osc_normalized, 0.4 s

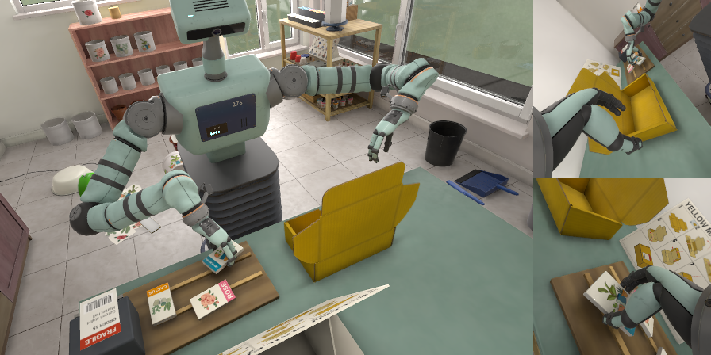R 463 -158 842, 0 0 -100, 91 41 0, 47, tips 13 9 105, 18 68 105, 4 69 105. L 472 299 994, 3 -8 -100, -34 94 -9, 53, tips 13 -7 104, 18 -72 105, 4 -72 105. Base. Camera 1004 -216 1467, -75 27 -60, 41 91 -9

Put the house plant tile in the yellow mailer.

[0.236, 0.368, 0.254, -0.003, -0.003, -0.331, 0.21, 0.000, 0.000, 0.000, 0.000, 0.000, 0.000, 0.000, 0.000, 0.000, 0.001, 0.000, 0.000, 0.000, 0.000, 0.000, -0.32, 0.000, 0.000, 0.000, 0.000, 0.000, 0.000, 0.000, 0.000, 0.000, 0.000, 0.000, 0.000]
